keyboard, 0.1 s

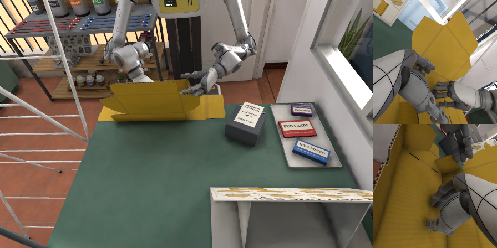R -193 669 705, -11 97 -24, 89 -2 -45, 31, tips 15 27 134, 25 74 136, 6 74 135, -11 75 131. L -57 573 729, -99 14 4, 3 -8 100, 104, tips 9 10 133, 25 -112 135, 7 -113 135, -10 -108 132. Base. Camera 690, -5 75 66, 100 7 0

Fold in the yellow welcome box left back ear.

R> z4 L> f4 w3 ring -1 -1 0
